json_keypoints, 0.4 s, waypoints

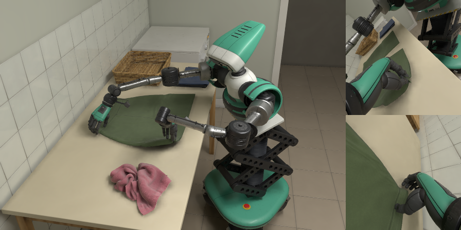R 819 -196 21, 19 -24 -95, 75 66 -1, 59, tips 15 10 124, 21 84 125, 4 83 126, -13 84 122, -27 86 109. L 516 109 69, -1 -3 -100, 55 84 -3, 0, tips 16 -41 124, 22 -55 127, 8 -54 126, -13 -48 122, -27 -49 110. Base. Camera 977 1436 1046, -28 -81 -52, -93 35 -4
{"right": {"points": [795.8, -167.7, 135.4, 789.4, -221.9, 21.6, 848.6, -170.3, 20.7], "thumb": [14.7, 10.1, 124.0], "index": [20.8, 83.8, 125.1], "middle": [3.7, 83.5, 125.8], "ring": [-12.7, 83.9, 121.9], "little": [-27.5, 86.1, 109.0]}, "left": {"points": [517.6, 111.7, 188.7, 521.8, 117.0, 68.5, 510.9, 100.3, 69.0], "thumb": [15.9, -41.5, 124.4], "index": [22.4, -54.7, 126.7], "middle": [8.4, -53.5, 126.1], "ring": [-12.7, -47.6, 121.6], "little": [-27.4, -49.3, 109.6]}, "base": [0.0, 0.0, 0.000]}

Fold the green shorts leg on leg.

{"right": {"points": [796.1, -169.1, 130.7, 789.7, -223.5, 16.9, 849.0, -171.7, 16.0], "thumb": [14.6, 10.4, 124.0], "index": [20.7, 83.9, 125.1], "middle": [3.8, 83.7, 125.8], "ring": [-12.6, 84.6, 121.2], "little": [-27.1, 85.7, 108.8]}, "left": {"points": [517.6, 111.8, 188.8, 521.8, 117.1, 68.6, 510.9, 100.4, 69.1], "thumb": [21.3, -82.5, 100.2], "index": [18.6, -28.9, 114.2], "middle": [5.3, -39.5, 118.4], "ring": [-12.4, -47.3, 121.9], "little": [-27.4, -49.3, 109.5]}, "base": [-0.2, -0.1, 0.000]}
